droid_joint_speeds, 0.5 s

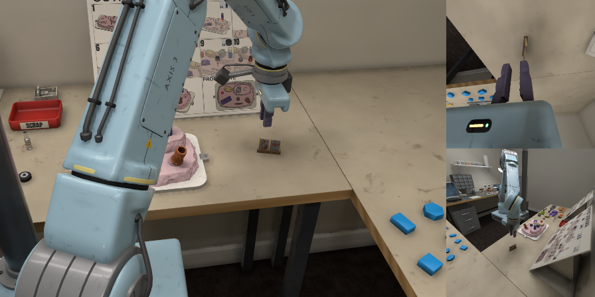R joints -62 40 -13 93 -5 57 30, 386 443 105, 0 -2 -100, 0 100 -2, 16. Torso joints 506. Camera 134 -321 631, 17 77 -61, 98 -18 4

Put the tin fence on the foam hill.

[-0.03, 0.11, -0.12, -0.12, 0.13, 0.04, 0.39, 0.78, 0.000]
